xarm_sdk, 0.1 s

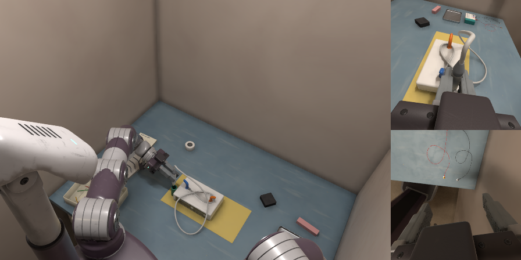R 403 -259 277, 0 0 -100, 59 -81 0, 94. L 462 376 135, 31 -85 -43, -94 -34 1, 16. Base. Camera -58 -302 1298, 47 51 -72, 77 -64 5
right.set_servo_cartesian([402.9, -258.6, 277.1, 179.8, 0.1, 36.0])
right.set_gripper_position(850)
left.set_servo_cartesian([462.2, 376.3, 135.4, 179.3, -64.6, -69.3])
left.set_gripper_position(142)
base.move(0.0, 0.0, 0.0)

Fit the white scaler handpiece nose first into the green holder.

right.set_servo_cartesian([402.7, -259.0, 277.0, 179.9, 0.0, 35.9])
left.set_servo_cartesian([463.0, 375.9, 118.1, 179.5, -64.8, -69.3])
left.set_gripper_position(4)
